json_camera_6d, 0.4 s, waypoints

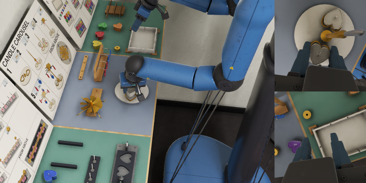R -4 -292 1714, -40 56 73, 31 -67 68, 40. L -26 -10 1548, -9 35 93, 99 -8 13, 37. Base. Camera 1954, 3 -71 -70
{"right": {"position": [-0.004, -0.292, 1.714], "rotation": [-0.865, -0.494, -0.093, 0.307, -0.666, 0.680], "gripper": 0.040}, "left": {"position": [-0.026, -0.010, 1.548], "rotation": [-0.123, -0.933, 0.339, 0.988, -0.083, 0.129], "gripper": 0.037}, "base": [0.000, 0.000, 0.000]}

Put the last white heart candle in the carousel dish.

{"right": {"position": [-0.004, -0.292, 1.714], "rotation": [-0.865, -0.493, -0.091, 0.308, -0.665, 0.680], "gripper": 0.040}, "left": {"position": [-0.026, -0.008, 1.550], "rotation": [-0.118, -0.934, 0.337, 0.989, -0.081, 0.121], "gripper": 0.034}, "base": [0.000, 0.000, 0.000]}
